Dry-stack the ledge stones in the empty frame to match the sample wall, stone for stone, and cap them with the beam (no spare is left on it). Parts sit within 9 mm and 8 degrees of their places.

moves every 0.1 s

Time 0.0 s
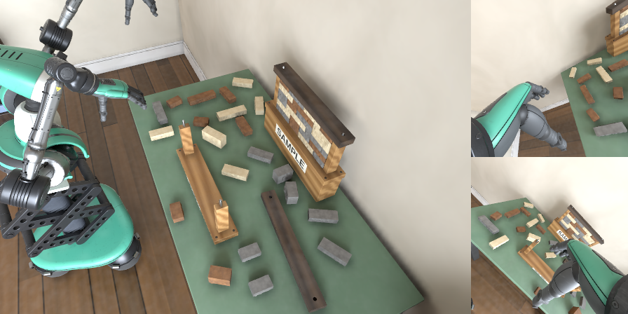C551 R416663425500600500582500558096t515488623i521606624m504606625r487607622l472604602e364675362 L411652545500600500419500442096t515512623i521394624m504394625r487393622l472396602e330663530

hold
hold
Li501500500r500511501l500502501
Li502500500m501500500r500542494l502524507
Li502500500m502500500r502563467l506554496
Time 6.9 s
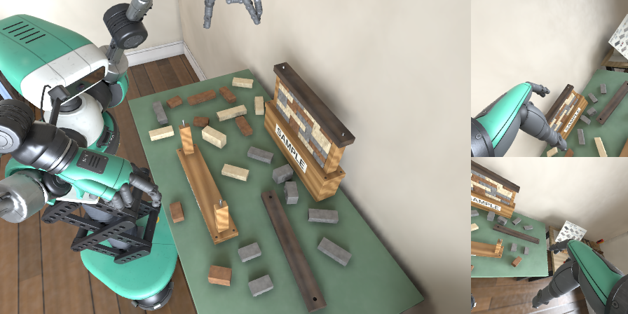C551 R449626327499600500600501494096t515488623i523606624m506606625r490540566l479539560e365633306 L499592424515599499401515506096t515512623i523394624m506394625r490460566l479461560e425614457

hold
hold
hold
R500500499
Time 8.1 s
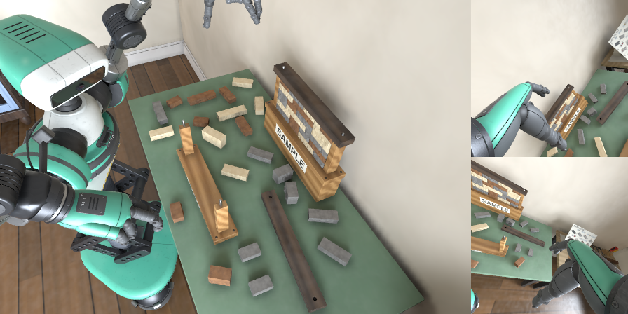C551 R449635314499600510600500509096t515488623i523606624m506606625r490540566l479539560e364642301 L499592424515599499401515506096t515512623i523394624m506394625r490460566l479461560e425614457

R506525477506487498500e502524490
R509528479506486496500e504525490
R513532483506484496500e508527490
R516535487506482495500e512528491 Le501500501
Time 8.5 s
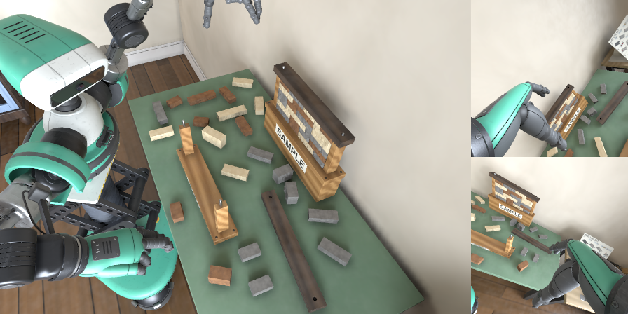C551 R453646306501598518596493528096t515488623i523606624m506606625r490540566l479539560e366653297 L499592424515599499401515506096t515512623i523394624m506394625r490460566l479461560e426615458

R520538492506481494500e515528492
R524539498505480492500e519528493
R528539505504479491500e523526495
R532538512503478490500 Le501500501
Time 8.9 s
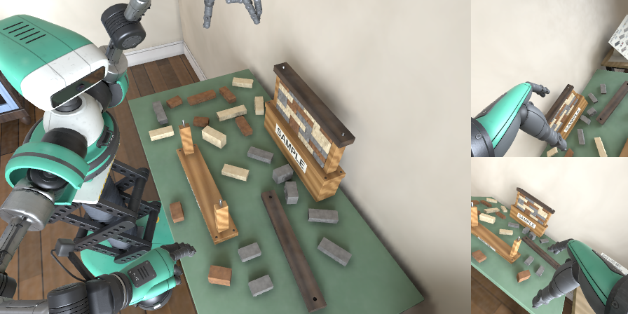C551 R463662306506596527582480554096t515488623i523606624m506606625r490540566l479539560e374665294 L499592424515599499401515506096t515512623i523394624m506394625r490460566l479461560e424614457

R534537519502477489500
R535535525500477488500e531516501 Le502499502
R536531531499478488500e531509502
R536527535498478486500e534505505
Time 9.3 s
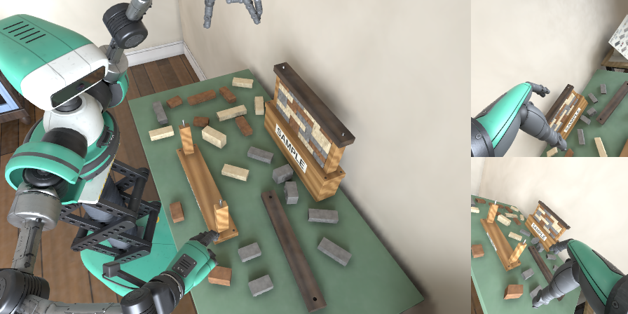C551 R481679318513594532550466580096t515488623i523606624m506606625r490540566l479539560e388672294 L499592424515599499401515506096t515512623i523394624m506394625r490460566l479461560e425614458

R534527538497478487500e534503507 Le501501500
R531523538495479487500e533498508
R529519537494480486500e532494509
R526516535493481486500e530491511 Le500500500
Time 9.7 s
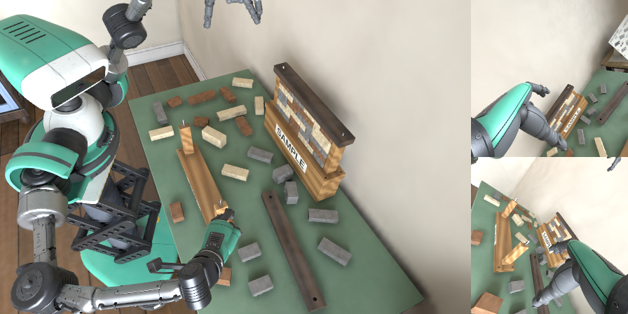C551 R495688334521593531516466593096t515488623i523606624m506606625r490540566l479539560e402671298 L499593424515599499401515506096t515512623i523394624m506394625r490460566l479461560e425614457

R523514532492482487500e527489512
R521512529492484488500e524486512 Le501500502
R519510525491485488500e521485512
R516507519491487489500e517485511
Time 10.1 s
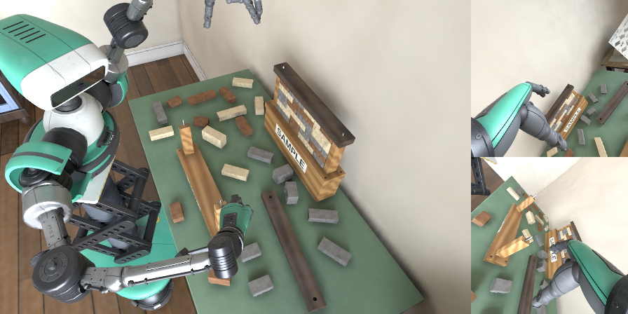C551 R504693346531592525487478597096t515488623i523606624m506606625r490540566l479539560e413666303 L499593424515599499401515506096t515512623i523394624m506394625r490460566l479461560e425615458

R514504516491488490500e515484511
R512504512492490491500e513485511
R511502509492491492500e510486509
R509501506493492493500e508487508
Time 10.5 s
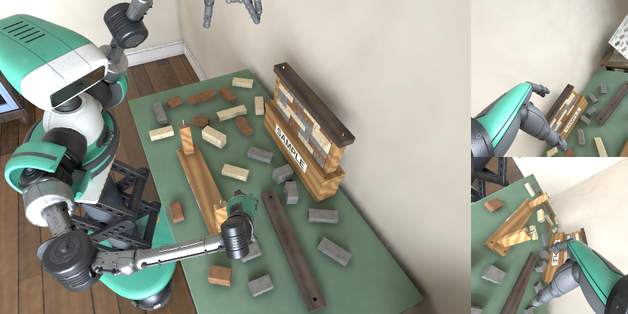C551 R510694350540590520471492595096t515488623i523606624m506606625r490540566l479539560e419659308 L499592424515599499401515506096t515512623i523394624m506394625r490460566l479461560e426614458

R507501504494494494500e505489507
R505500502496496495500e503492505
R503499501497497497500e502495503
hold
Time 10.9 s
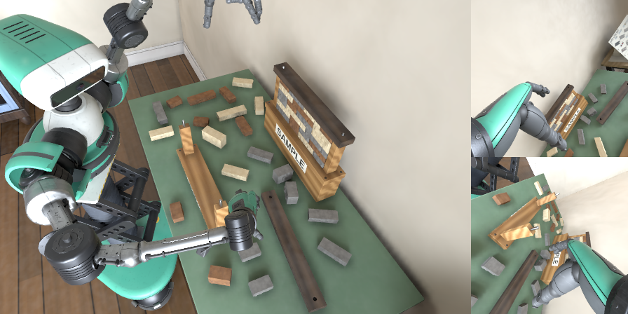C551 R512694351544588517465499594096t515488623i523606624m506606625r490540566l479539560e421655311 L499593424515599499401515506096t515512623i523394624m506394625r490460566l479461560e425614458

hold
R500500501 L501501501i500502501
L508510504500497501500t500494501i500509501m500506500
L517522508501493501500t500489501i500514501m500512500
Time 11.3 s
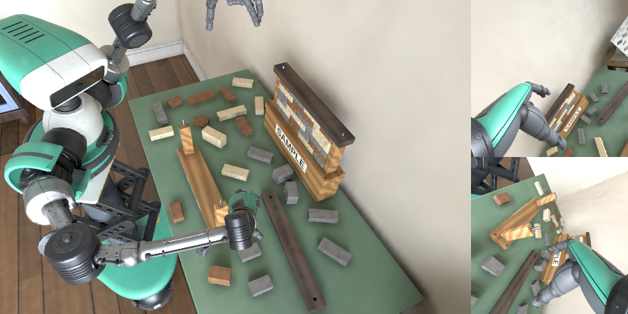C551 R512694351544588517465499594096t515488623i523606624m506606625r490540566l479539560e421655311 L501595425515599500401515503094t515509624i523401626m506398625r490460566l479461560e428616460

R501500500 L526535511502490502500t500488501i501512500m500512500e528519524
L531543512502488503500t500487500i501509500m500512500
L532546511502487504500t500495500i500504500m500505500
L531546510501487504500t500494500i500503500m500505500
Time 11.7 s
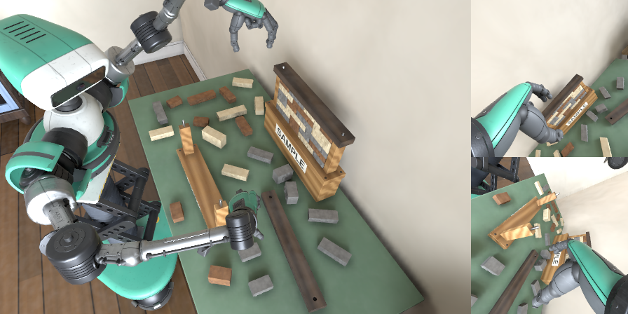C551 R512694351544588517465499594096t515488623i523606624m506606625r490540566l479539560e421655311 L514614430510599505402510485069t515496624i524412626m506410625r490460566l479461560e439625468

L529546509501488503500t500495500m500502500
L527547509501488503500t500485500i500506500m500507500r500499498l500500498
L525549510502487503500t500497500i500501500m500502500r500499500l500500499
L523551510501487503500t500503500i500499500
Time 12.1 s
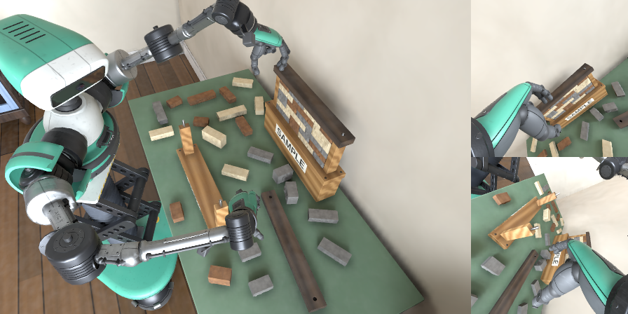C551 R512694351544588517465499594096t515488623i523606624m506606625r490540566l479539560e421655311 L525635435504600508406506467057t515487624i524416626m506415625r490459565l478461559e447635469

L520552510501488504500t500507500r500500501l500500501
L517553510501488504500e511522504
L514553510501487503500
L511553510500487503500
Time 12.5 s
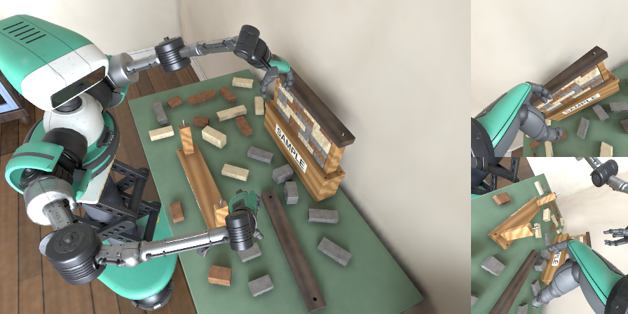C551 R512694351544588517465499594096t515488623i523606624m506606625r490540566l479539560e421656311 L532658439497600509413502450063t515492624i524414626m506414625r490459566l478461560e452645471

L509554510500488504500
L507555511500488504500
L504555511500487503500
L501555511500487503500
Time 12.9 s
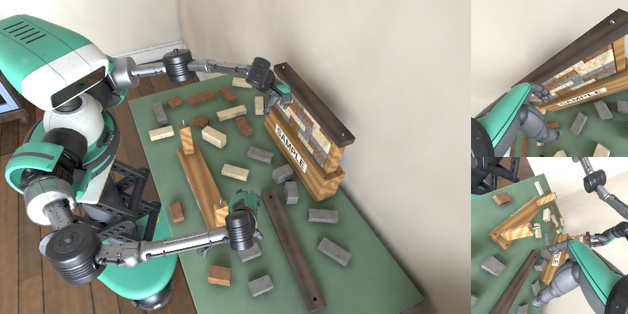C551 R512694351544588517465499594096t515488623i523606624m506606625r490540566l479539560e421656311 L535682444490599508425498434063t515493624i524414626m506414625r490459566l478461560e456657473

L499555512500488504500e504524507
L497554513499488504500
L495553514499487504500
L492553515499487504500
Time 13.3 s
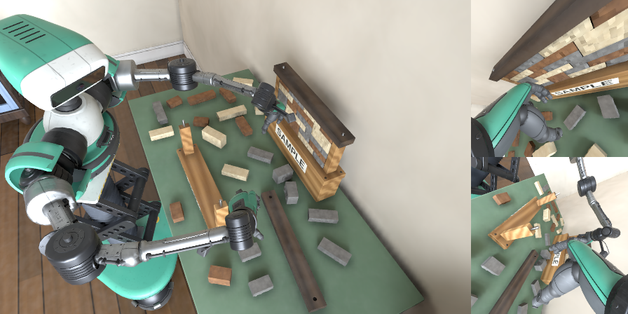C551 R512694351544588517465499594096t515488623i523606624m506606625r490540566l479539560e421655311 L534702448484599505436493423063t515493624i524414626m506414625r490459566l478461560e457669477

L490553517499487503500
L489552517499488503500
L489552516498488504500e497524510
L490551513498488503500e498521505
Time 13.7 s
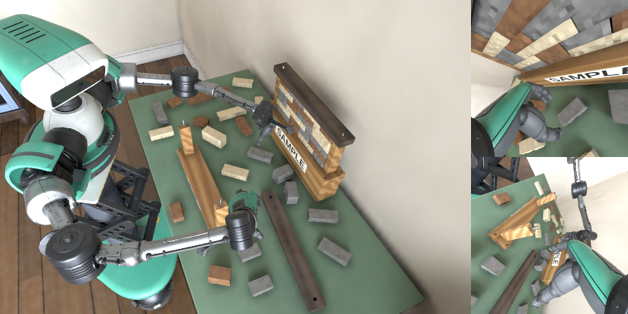C551 R512694351544588517465499594096t515488623i523606624m506606625r490540566l479539560e421655311 L529728456478598498455488412063t515493624i524414626m506414625r490459566l478461560e456681482

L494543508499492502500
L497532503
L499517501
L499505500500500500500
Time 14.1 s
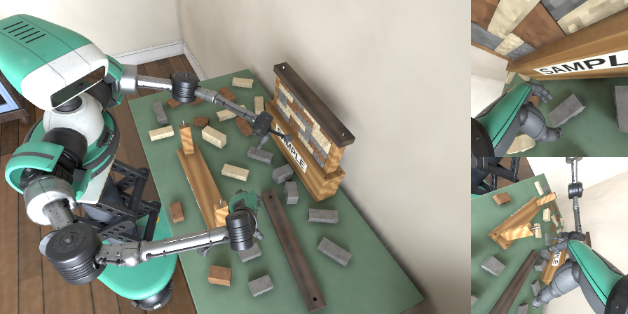C551 R512694351544588517465499594096t515488623i523606624m506606625r490540566l479539560e421655311 L528740457477597496459487410063t515493624i524414626m506414625r490459566l478461560e455687482

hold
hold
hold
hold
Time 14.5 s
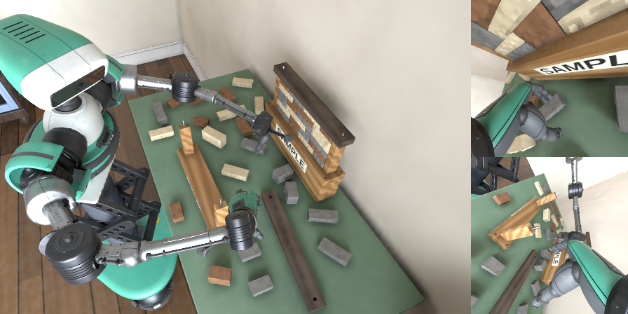C551 R512694351544588517465499594096t515488623i523606624m506606625r490540566l479539560e421655311 L527740457477597496459487410063t515493624i524414626m506414625r490459566l478461560e455687482

hold
L496491509
L492484518500499500500
L489486525
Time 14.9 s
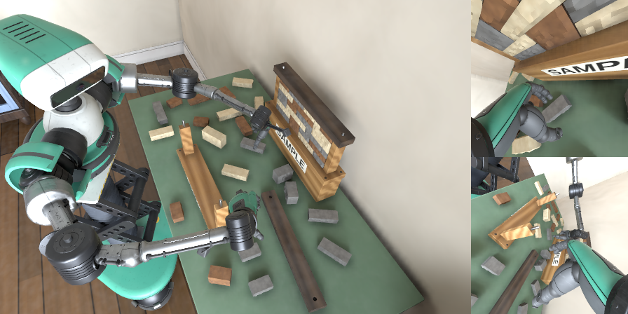C551 R512694351544588517465499594096t515488623i523606624m506606625r490540566l479539560e421655311 L525736462477597496460487409063t515493624i524414626m506414625r490459566l478461560e455686487

L487494526500499500500
L490506521
L494515513
L497512506
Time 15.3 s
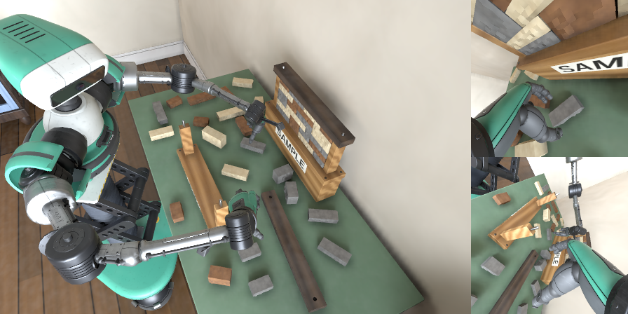C551 R512694351544588517465499594096t515488623i523606624m506606625r490540566l479539560e421655311 L522739470477597496460487409063t515493624i524414626m506414625r490459566l478461560e452689497

hold
hold
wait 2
L499508501t500497500i500502500m500503500
L499517502500499500500t500495500i500504500m500505500
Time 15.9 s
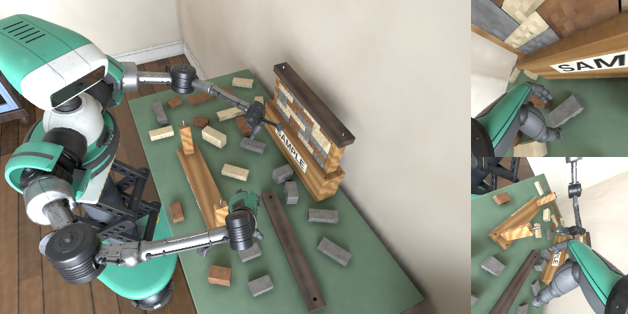C551 R512694351544588517465499594096t515488623i523606624m506606625r490540566l479539560e421655311 L521740470477597496460487409063t515492624i524414626m506415625r490459566l478461560e452690498

L499524502t500495500i500504500
L499525501t500496500i500505500m501505500e498507500
L499522501500500499500t500496500i500505500m501505500e498506500
L500515501t500496500i500505500m500505500
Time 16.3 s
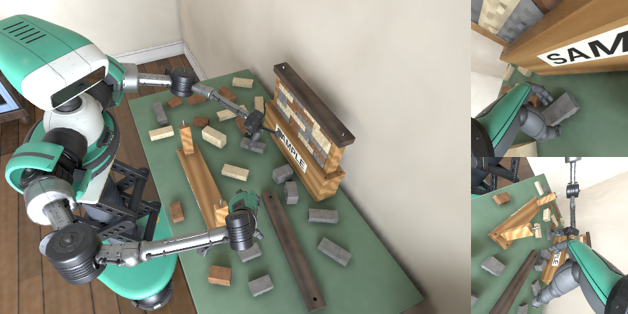C551 R512695351544588517465499594096t515488623i523606624m506606625r490540566l479539560e421656311 L521751471478597496461487409051t515486625i524420626m507421625r490459566l478461560e451693497

L499508500t500496500i500505500m500505500
L499504501t500496500i500505500m500505500
L500501500t500496500i500505500m500501500
Lt499500500i500501500
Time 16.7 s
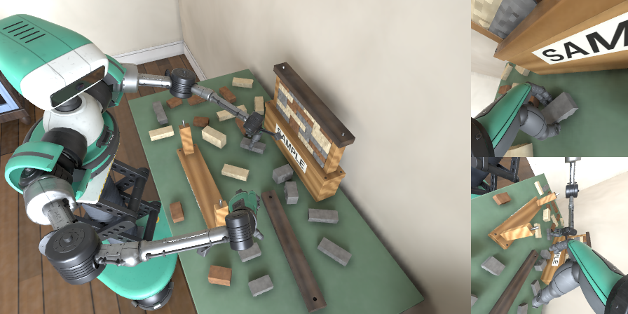C551 R512694351544588517465499594096t515488623i523606624m506606625r490540566l479539560e421655311 L521753471478597496461487409042t515483625i524426626m507426625r490459566l478461560e451694497

Lt501486498i499506499m500506498r500500499l501500499
Lt502472493i498513497m499514496r500500497l501500497
R500502500t500503501i500494501m500497500 L500498500t504462487i498519495m499518494
R500512501500499499500t500508501i500489501m500492500 L499488499500503500500r500500497l501500497
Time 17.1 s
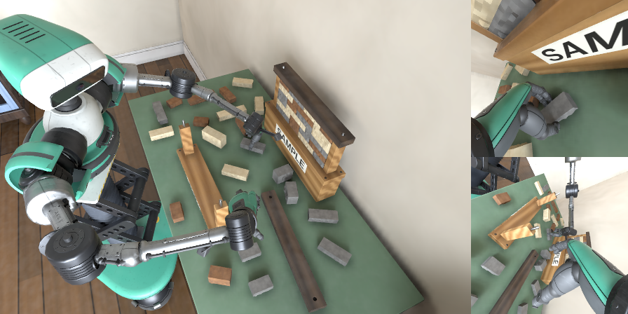C551 R512695351544588517465499594096t515488623i523604625m506606625r490540566l479539560e421656311 L521753470478597496461487409038t515480624i523427625m506427625r490459564l479461557e451694497

R500525501t500512501i500486501m500488500 L496476495500506500500t504463487i498521495m500519494r500500497l501500498
R499538500t500511500i501488500m500488500 L489466485500511500500t503463487m500520493l500500498
R499547499t500511500i501496500m500488500 L481463473500515500500i498521494m499520493r500500497l500500498
R500551499t500505500i500496500m500495500 L473468465500517500500
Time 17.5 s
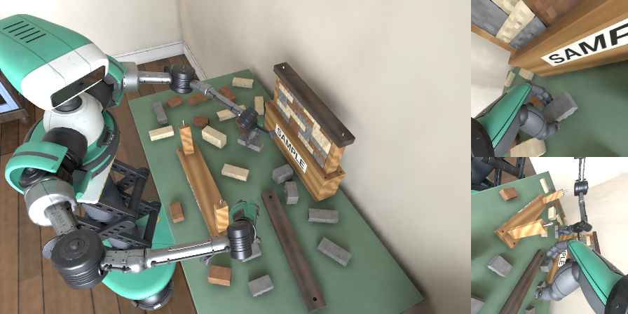C551 R512710351544588517464500593072t515503624i524588626m506591625r490540566l479539560e422662309 L517741465478598500448488416038t515480624i523427626m507427625r491460560l479461555e450691501

R500552500500500499500i499500500m501500500 L467477463500517500500r500500497l500499498e501489507
R500551501t500509500i500495500m500497500r500500499l500500499 L460486468500517501500e500482511
R500548500t500502500i500499500m500497500r500501500 L454491474500517501500e499477514
R500539500t500509500i500496500m500495500r500500499e504520503 L449495480500517501500r499499498l500499499e498474516
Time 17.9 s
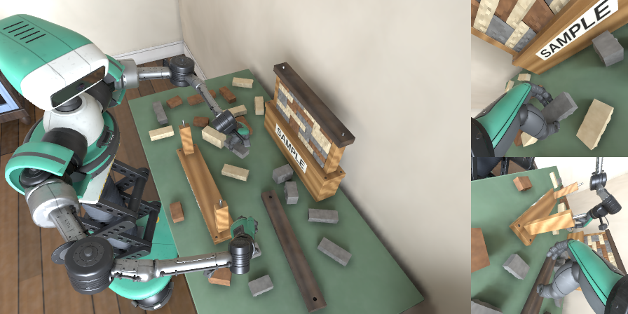C551 R513732351545588517464500593062t515510624i524585626m506587625r490540566l478539559e423670310 L500734451479598506428489432038t515480624i523427625m506427625r491460558l479460553e450684506

R499530500t500498500i500501500m500499500r500500501l501500500 L446498484499516501500e497474515
R500515500t500497500m500501500 L446500487499516501500e497473512
L446501489500515501500r500498499l500499499e498478508
Rm500501500 L446505490500513501500e499484503
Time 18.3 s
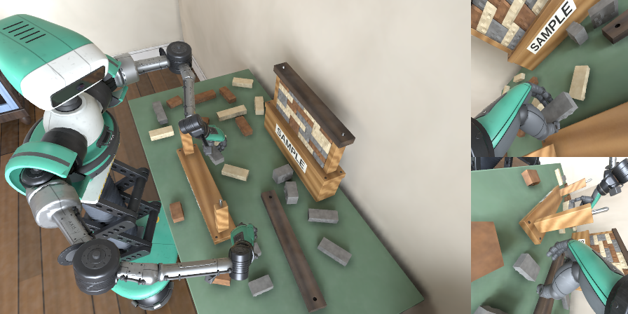C551 R513740351545588517464500593063t515508624i524586626m506586625r490540567l479539559e424675311 L478734445481598511414489451038t515480624i523427625m506427625r490458556l478459551e449674511

L449509491500511501500e501489499
L462514493500507502500e502498496
L477518496e503507495
L490511498
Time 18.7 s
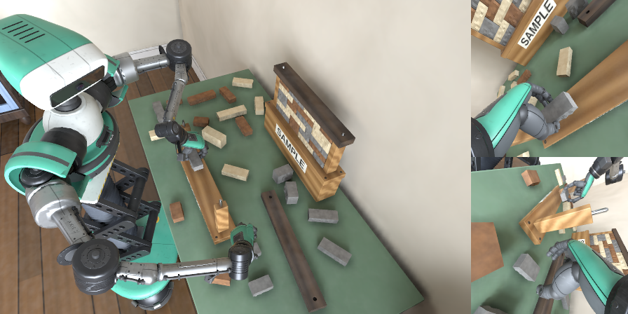C551 R513740351545588517464500593064t515507624i524586626m506586625r490540567l479539559e424675311 L461740442482597513409488461038t515480624i523427625m506427625r490457556l478458551e449673510

hold
L500499500
hold
hold
